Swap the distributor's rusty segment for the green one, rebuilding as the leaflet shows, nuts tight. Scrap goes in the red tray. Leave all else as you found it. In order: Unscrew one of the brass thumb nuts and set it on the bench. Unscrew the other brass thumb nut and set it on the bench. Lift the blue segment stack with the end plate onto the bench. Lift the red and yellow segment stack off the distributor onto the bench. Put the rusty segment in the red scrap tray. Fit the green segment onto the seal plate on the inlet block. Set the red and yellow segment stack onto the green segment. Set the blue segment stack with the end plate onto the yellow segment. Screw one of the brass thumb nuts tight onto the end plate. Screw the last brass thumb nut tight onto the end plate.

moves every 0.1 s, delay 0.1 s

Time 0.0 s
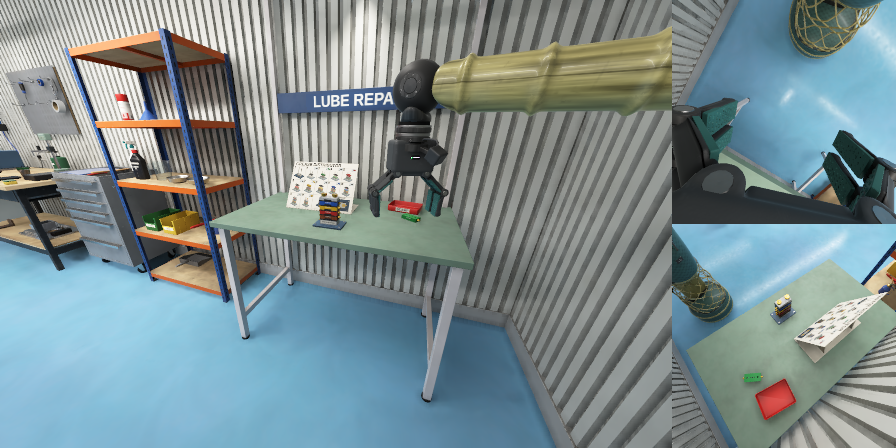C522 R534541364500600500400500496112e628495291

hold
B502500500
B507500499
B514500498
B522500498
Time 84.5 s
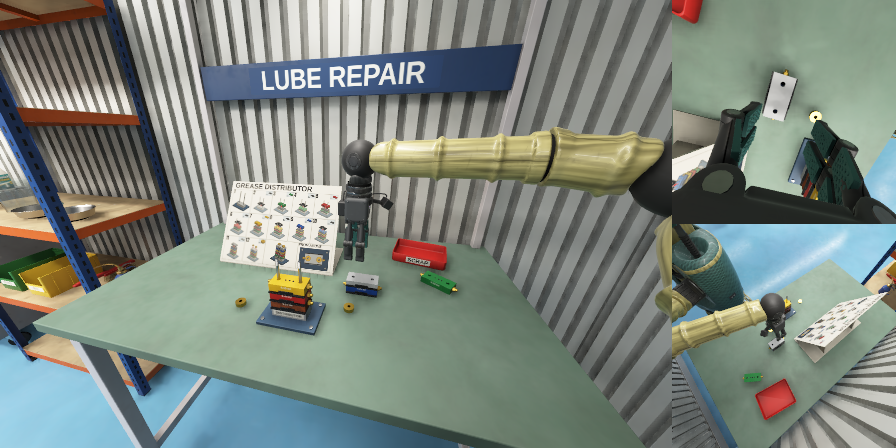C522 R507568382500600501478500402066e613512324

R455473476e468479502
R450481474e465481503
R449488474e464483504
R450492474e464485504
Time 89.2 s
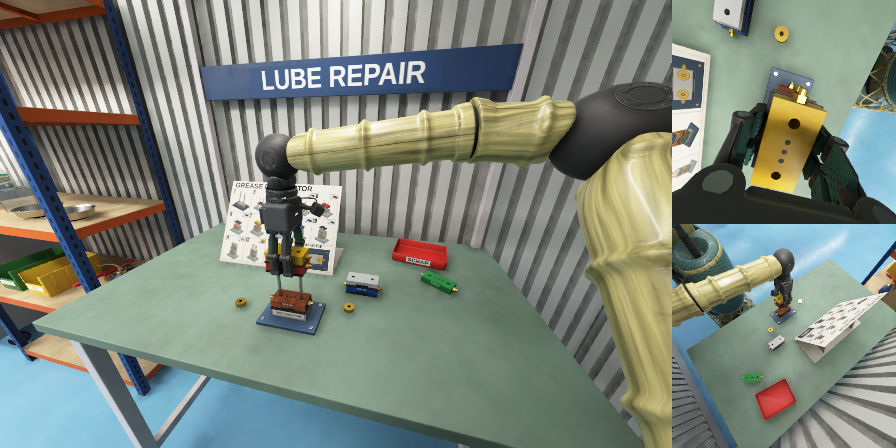C523 R470567361500600500479500402052e585501328

R504480499e503494493
R509485496e508496493
R519490492e518498491
R529493488
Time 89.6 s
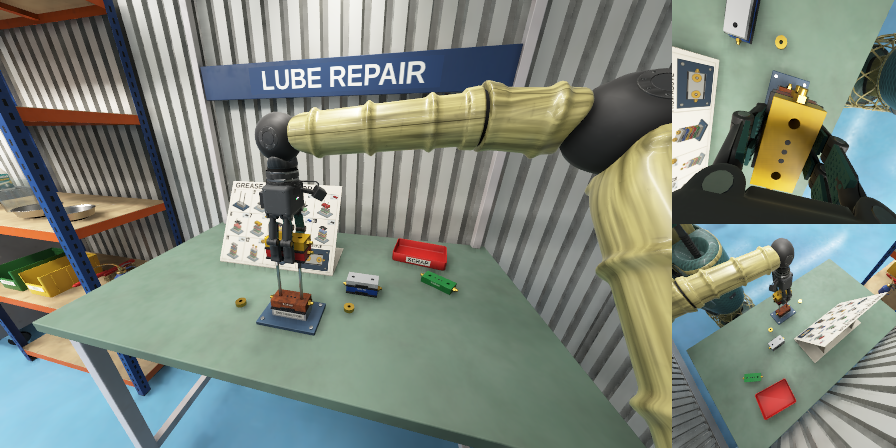C523 R475560359500600500479500402052e590499325

R541495484
R549496482e548505480
R553498480e552510479
R553502480
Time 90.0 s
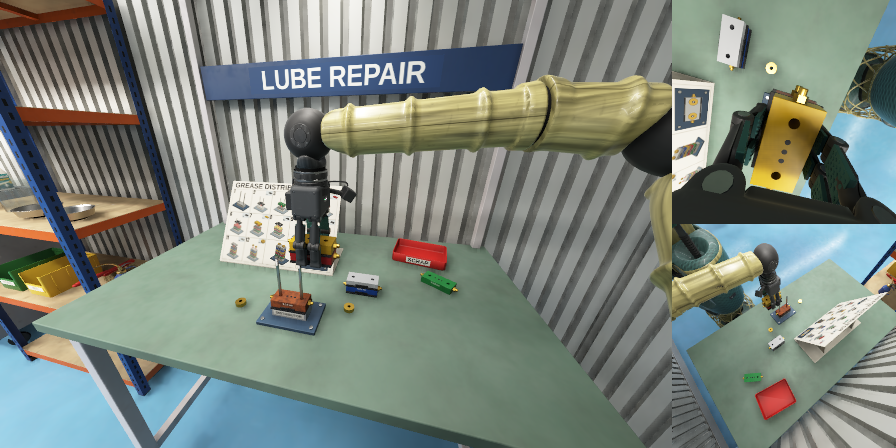C522 R492560354500600501479501402052e610502317

R550511480
R546520481e544519481
R538532485e538524489
R531541489
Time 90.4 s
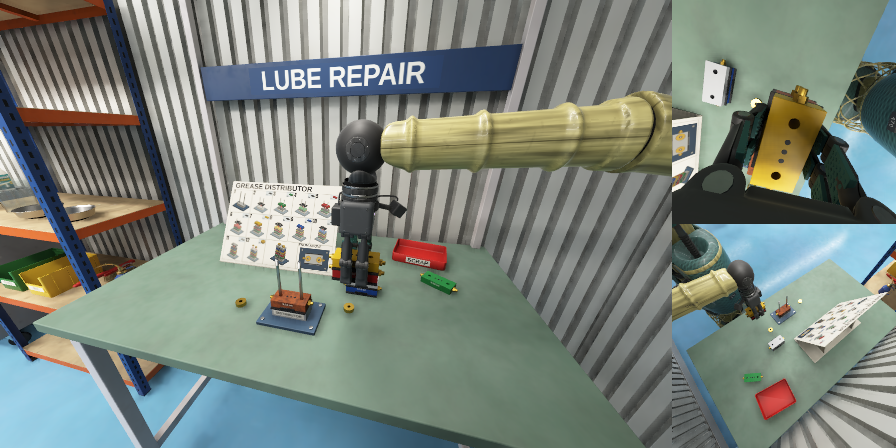C522 R513568346499600501479501402052e629510309

R522547492
R514547493e514520504
R507541495e508518508
R504534498
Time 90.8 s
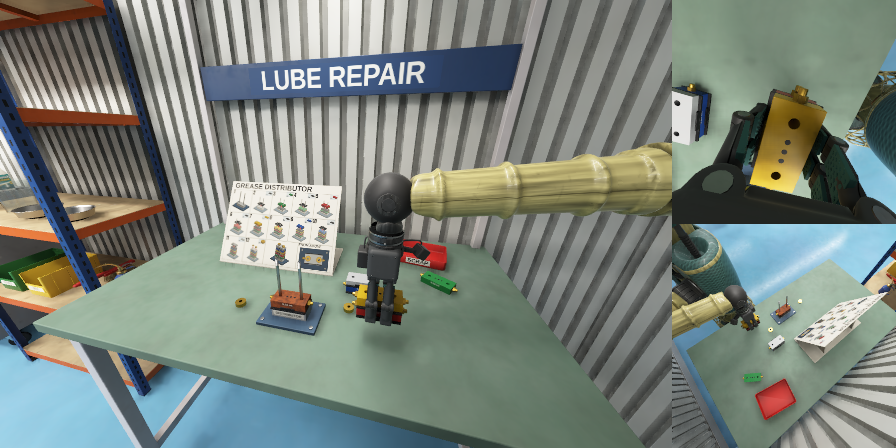C523 R522591342500600500479500402052e637519310

R502523499
R500514499
R499506499
R499500499
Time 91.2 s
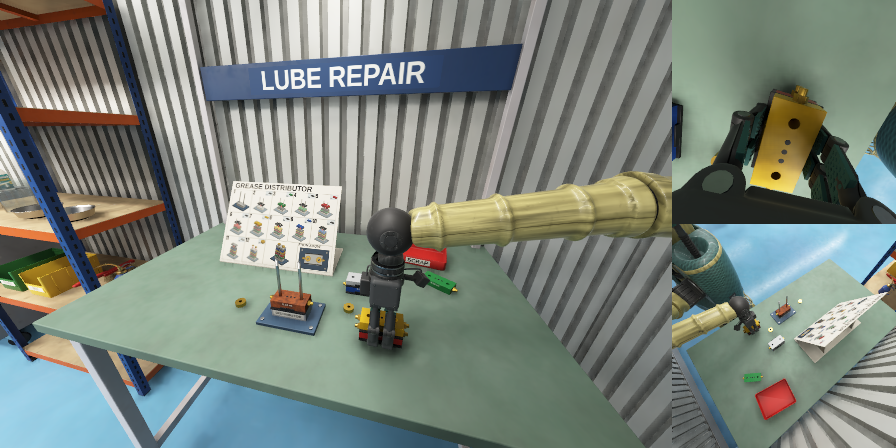C523 R522602342500600500479500402052e637522312

hold
hold
R500496500
hold
hold
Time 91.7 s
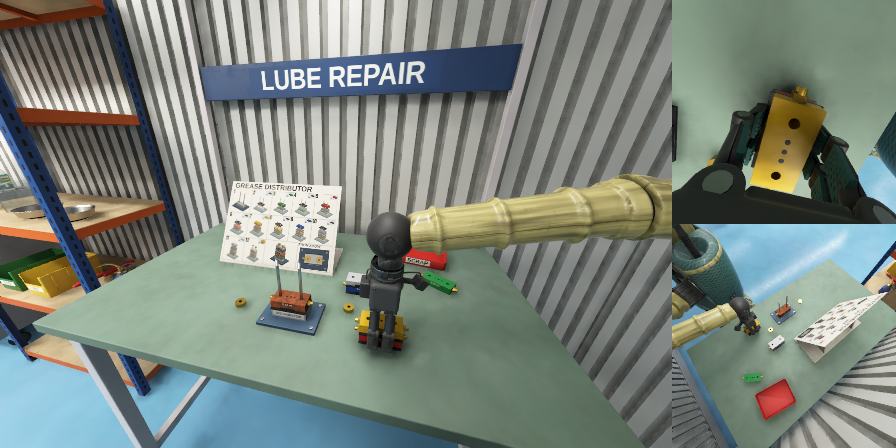C523 R523602342500600500479500402052e637522312

R499499499
R499502499
R499504500
R499503500
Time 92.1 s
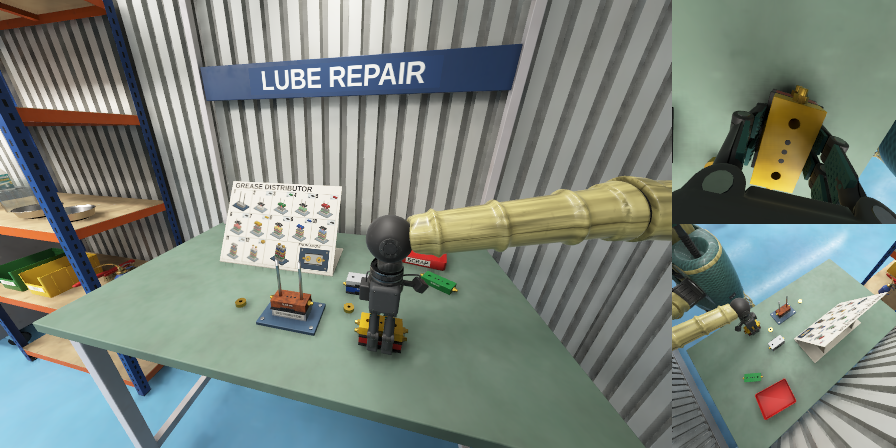C523 R522604342500600500479500402052e636522313

R499500499
hold
R500497499
hold
R500501500500501500514
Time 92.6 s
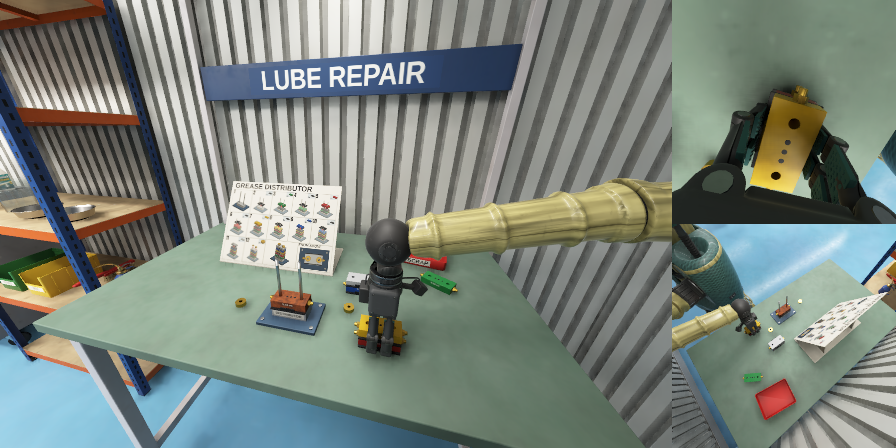C523 R522605342500600500479500402052e636523313

hold
hold
hold
hold
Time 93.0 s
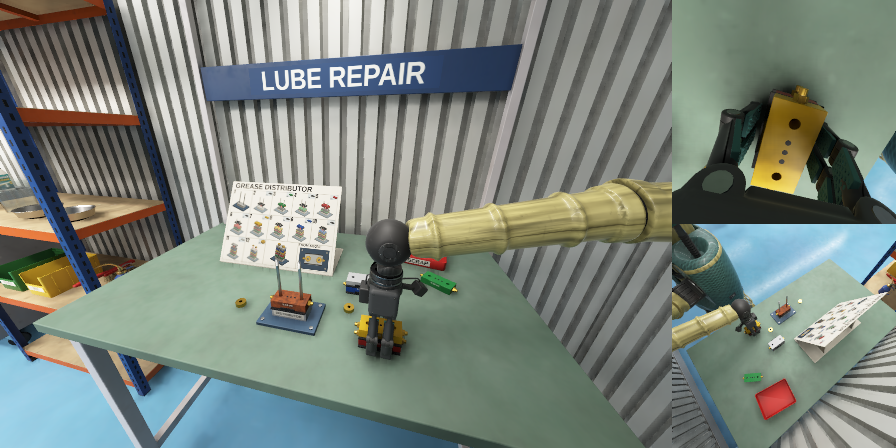C522 R522605342500600500478500402066e636523313

hold
R500493499e501501499
R500484499e501498496
R500474500e501494493
R499465500500499499494
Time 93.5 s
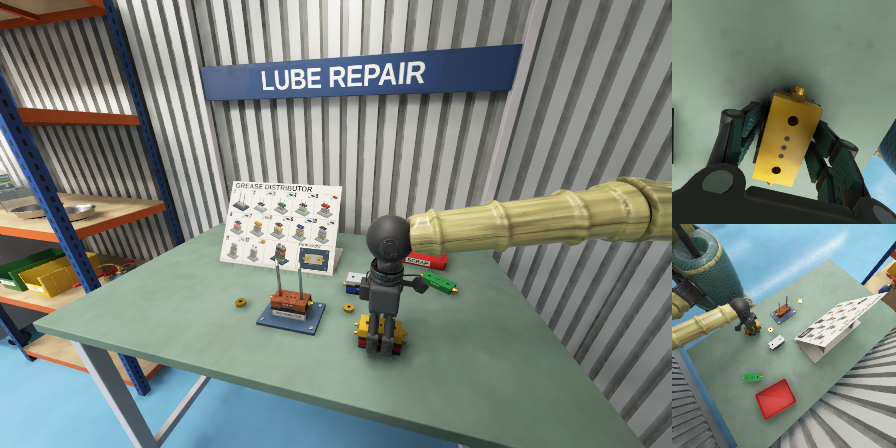C522 R522599342500600500478500402066e637521312

R496453501499500495500
R491445503498500491500e474468497
R481443507497500489500e460465506
R472448510496500488500e447463512
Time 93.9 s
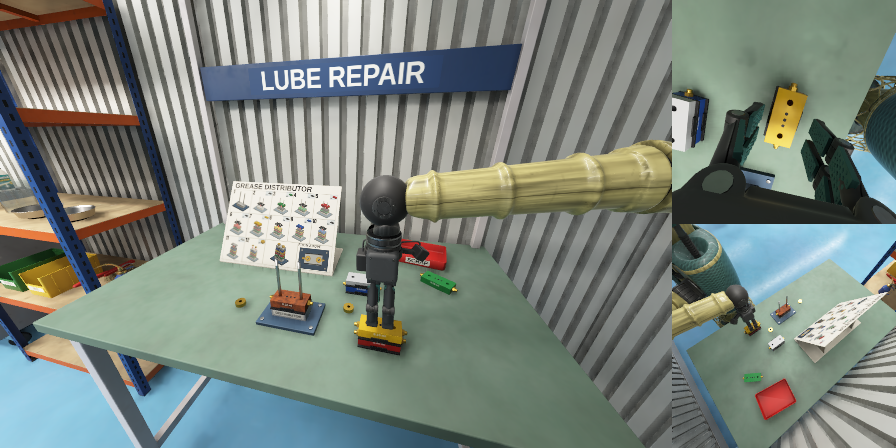C522 R520580343508600499478501402060e627509310

R461457514496500487500e434463517
R451467517497500487500e425469521
R445478520498500488500e422477523
R443486521498499489500e420484523
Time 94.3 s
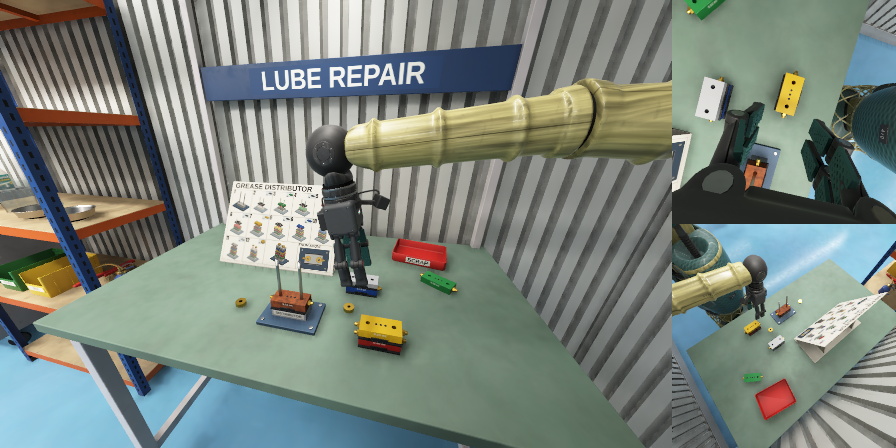C522 R499561351528596494478500402060e597496318

R442491521498499489500e419490522
R442494521498500489500e419494517
R448498519498500491500e420487500
R456500515498500492500e423479484
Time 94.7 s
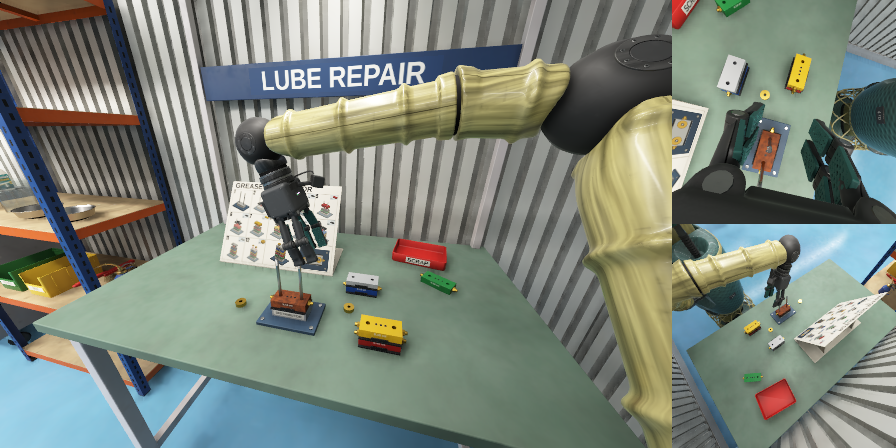C523 R478558358541591490478499402060e562491323

R469501510500500494500e439481480
R480504507501499496500e458488484
R491505505500499498500e477495491
R497503502
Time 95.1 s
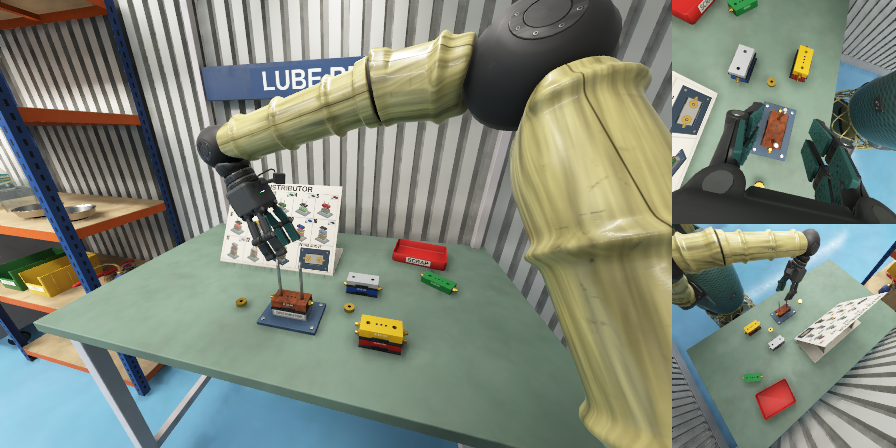C522 R466559363549587489478500402060e543486317

hold
hold
hold
R499500500
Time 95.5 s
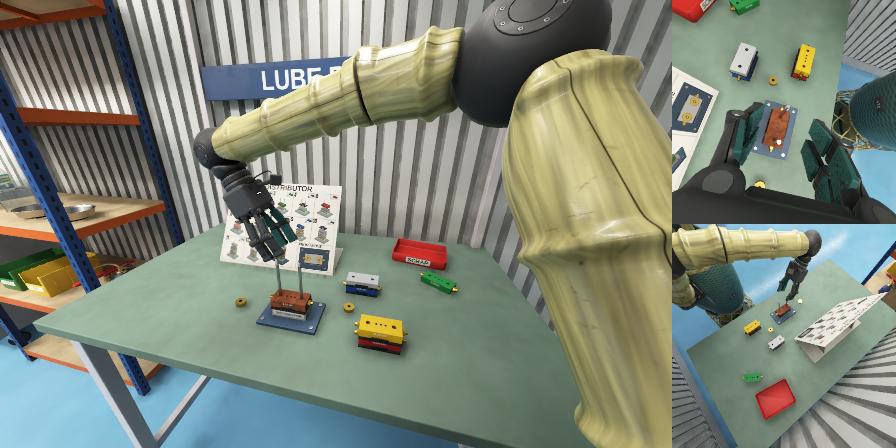C522 R466559363549587489479500402060e543486316

hold
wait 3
R500509499
R500520499
R500530500
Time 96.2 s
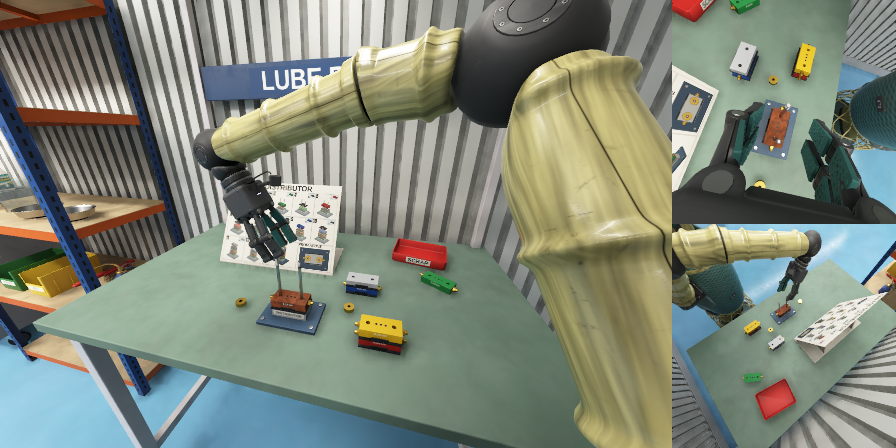C522 R466562362549587489479500402060e542486317

R500537500e497510512
R500541499e497512514
R499541500e496512513
R499537500e495512512
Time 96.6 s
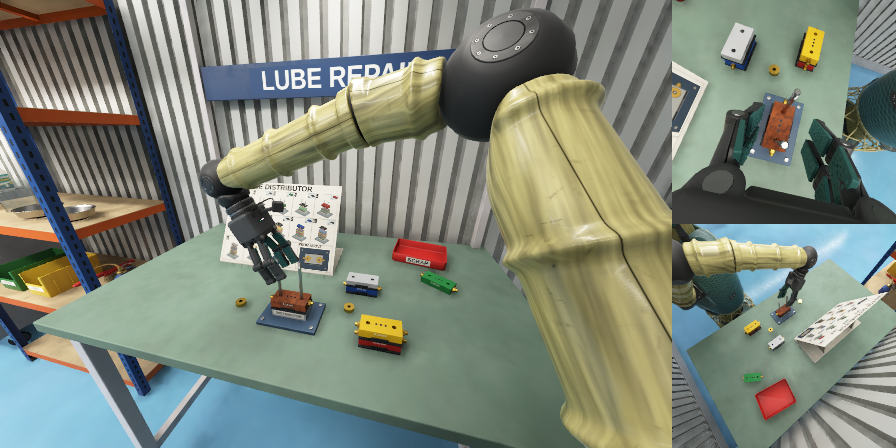C522 R466581362549587489479500402060e540491323

R500532500e496510510
R500525499501500500500e497508508
R500515499
R499507499
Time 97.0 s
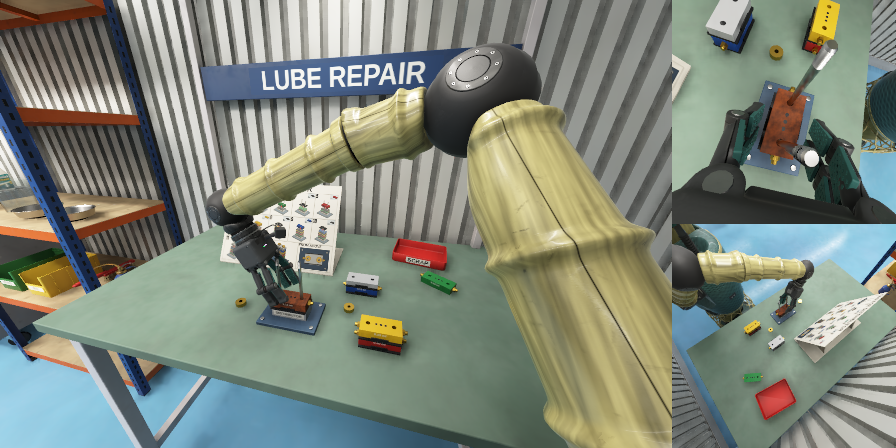C522 R466592362549586490478500402060e539495326

R500502500
hold
R500499500500500500473
hold
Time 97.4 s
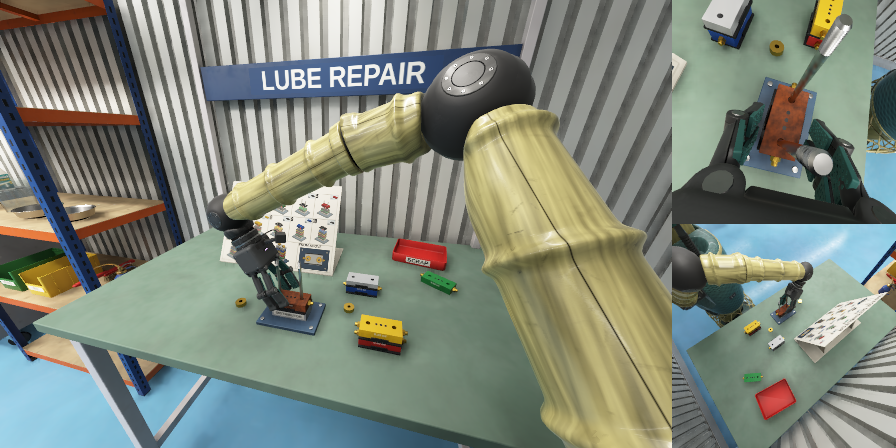C522 R466593362549587490479501402060e539495326

hold
hold
hold
hold
R500491499
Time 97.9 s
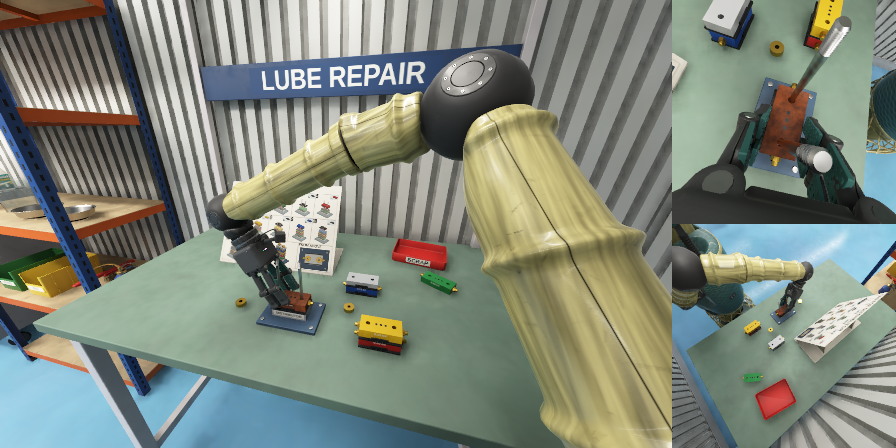C523 R466592362549586490479500402044e539495326

R500482499
R500471500
R499465500
R499463500e505491491
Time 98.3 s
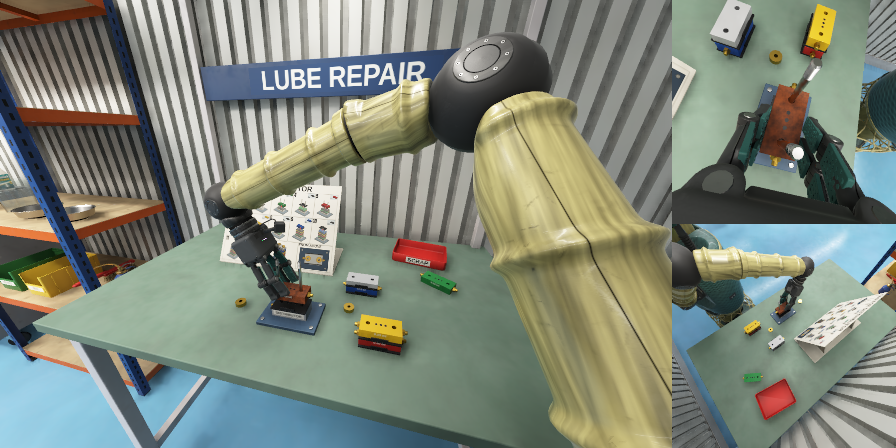C523 R465582362549587490479500402044e540491322

R500465500
R501466501
R500465500
R499466499
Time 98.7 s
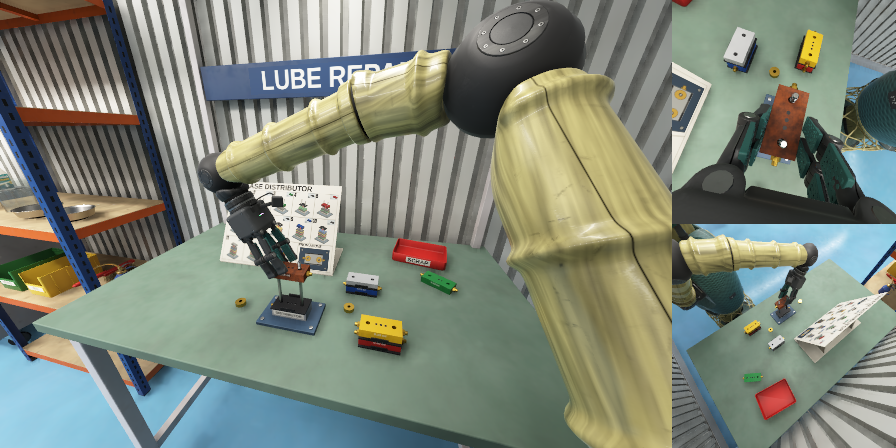C522 R466567362549587490478500402044e542487318

R501467501e502494493
R506473504e505496495
R514481509499501499500e503491489
R526490517499502499500e506490488
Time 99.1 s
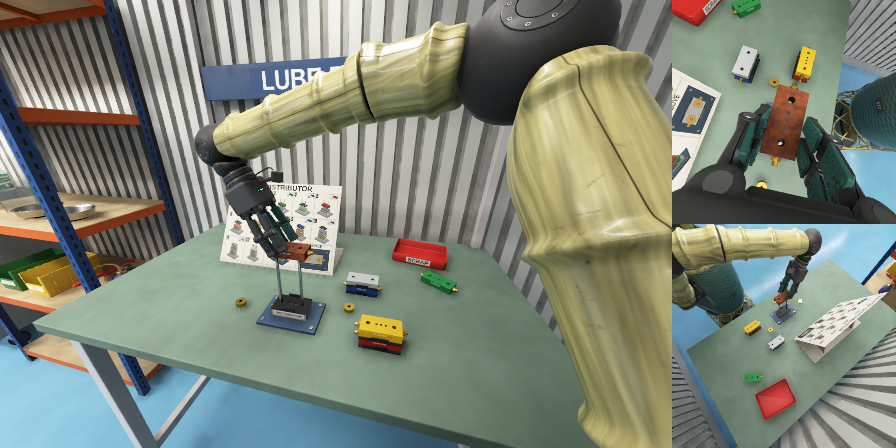C523 R469556364549587489478500402044e544484314

R537496526500502500500
R546503532500502500500
R550508533500503499500
R549511532e529509511
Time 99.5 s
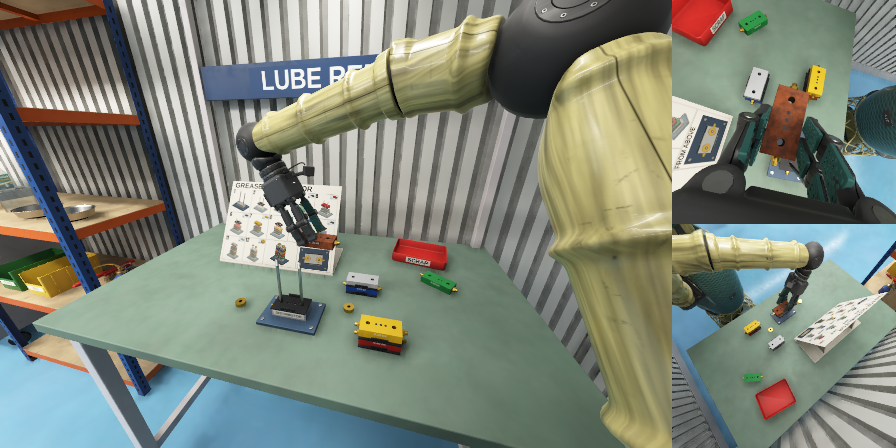C523 R487558377548587487474499403044e554484315

R547512532501502499500e529511512
R548513533e528511511
R548514532500502499500e526512511
R547514531500502499500
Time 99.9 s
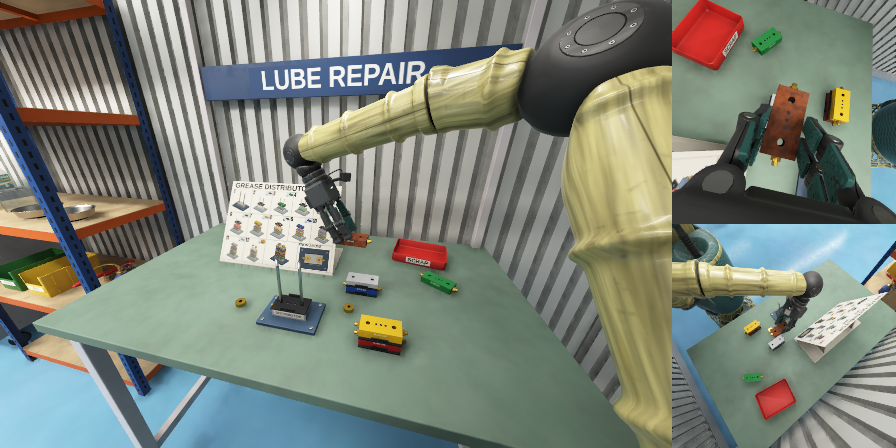C522 R508564392548587486472500404044e567490321

R547514532500502499500
R548515532500502499500e522515511
R547515532501502499500e523517512
R547516532501502500500
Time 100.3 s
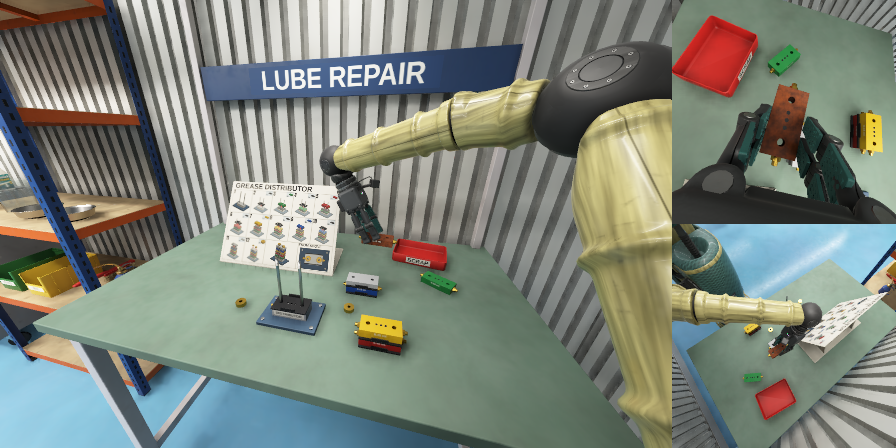C523 R529571406547587484468500405044e577496326

R547516532500502500500
R547515531500502499500
R547515532e515520512
R546516532501501499500e515522513
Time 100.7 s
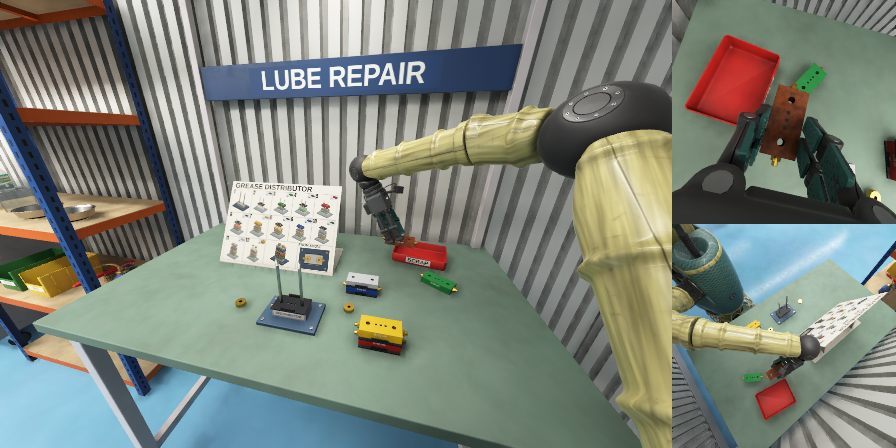C522 R550578421547587483466500406044e585504331

R546516531501502499500e512521513
R539514526500502499500
R531510521
R521506515501501499500
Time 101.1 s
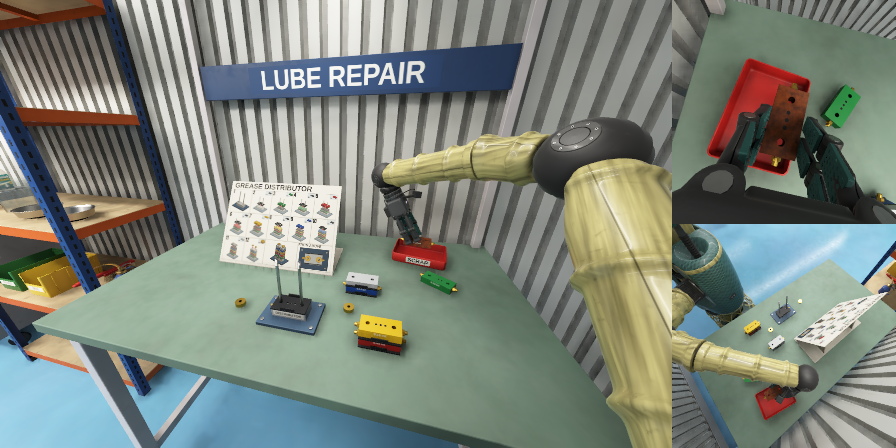C523 R569586433546587481463499407044e589512336

R512504509
R505501504
R501499502
hold
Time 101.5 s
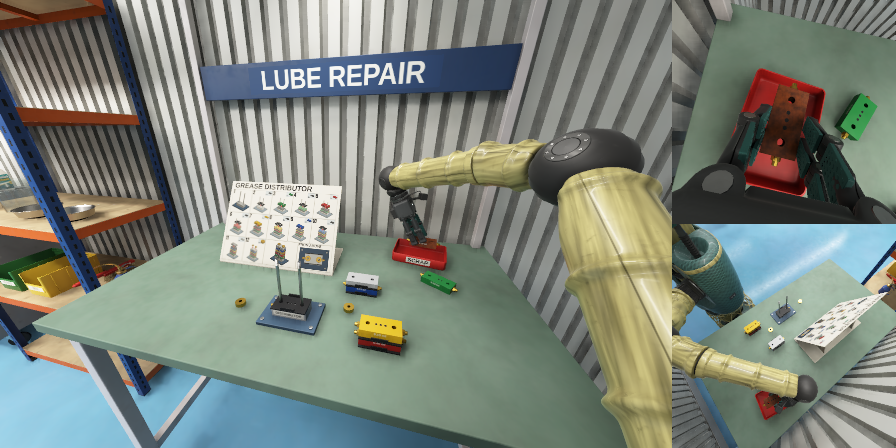C523 R571587435546587482463500407044e589514337

hold
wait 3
R498497499
hold
hold
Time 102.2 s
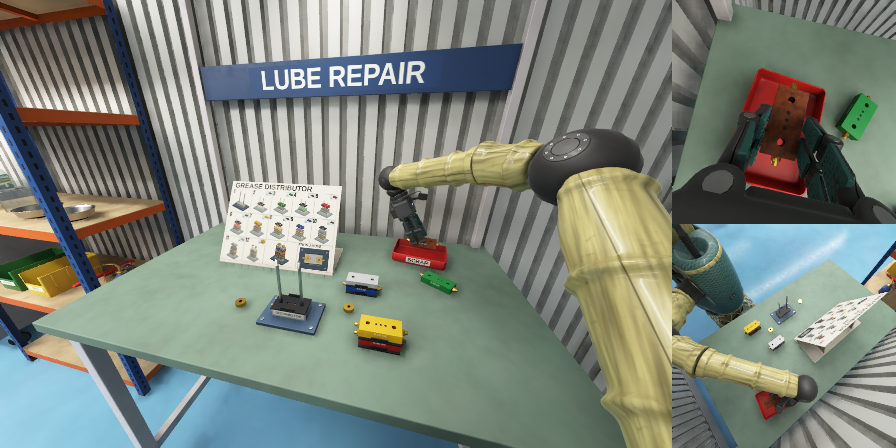C523 R571587435546587482463500407044e589514337

R499497499
hold
R499498500
R498504501499501499500
R497512502
R497521503500501499500e501512508
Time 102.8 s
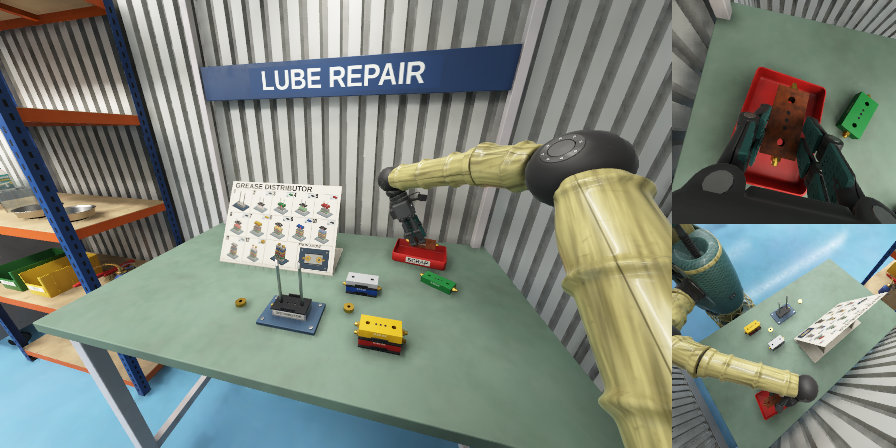C523 R570591436547586481462500408044e588516339

R498524502e503513508
R499520501500501500500e501509505
R499513499
R499507499
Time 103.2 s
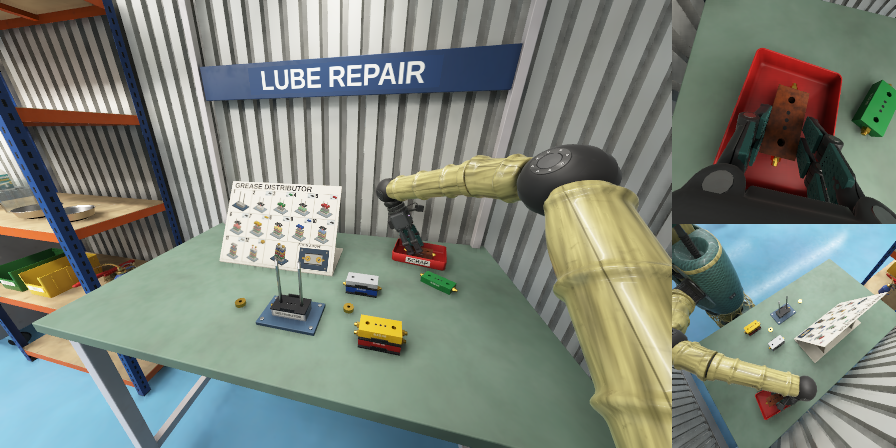C523 R570600436546587480461500408044e589520341

R499505499
R499502500
hold
hold
R500504500500500500512
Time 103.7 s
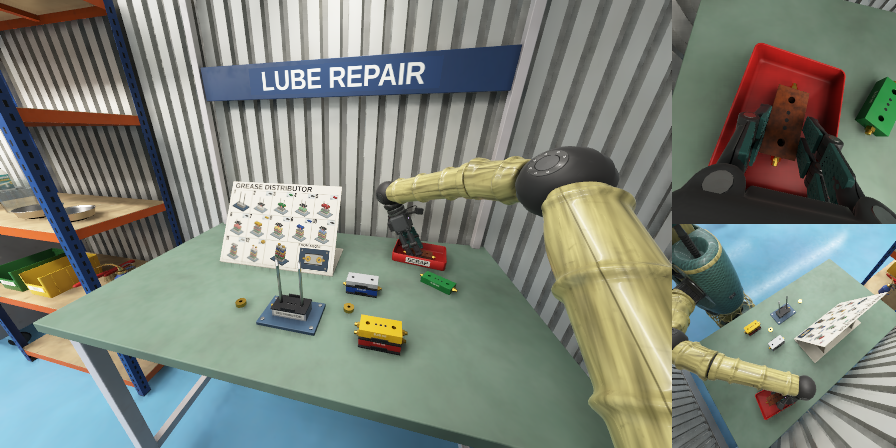C522 R570600437546587481461500408044e589521342

hold
hold
hold
hold
